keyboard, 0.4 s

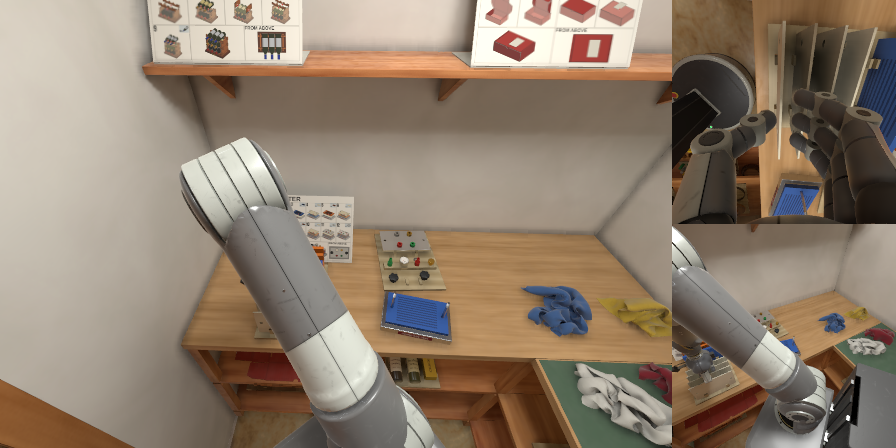R -169 799 520, 0 100 8, 3 -8 100, 18, tips 0 -21 176, 30 20 178, 0 20 178, -30 19 178. Base. Head -35 41. Camera 1852, 0 66 75, 100 0 0

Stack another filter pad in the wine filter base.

> a1 f6 x1
